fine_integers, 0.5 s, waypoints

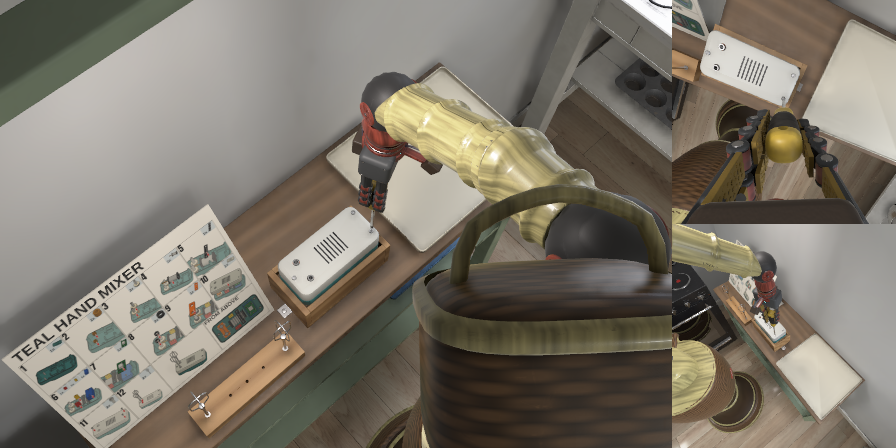R 481 89 310, 2 2 -100, 74 -67 1, 30. Base. Camera -38 339 1439, 39 -13 -91, -33 -94 -1
48069,8903,31000,-28686,-12669,-460,3030,0,0,0

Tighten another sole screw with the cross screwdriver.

48257,8837,31000,-16429,-26707,-342,2116,59,-25,-1
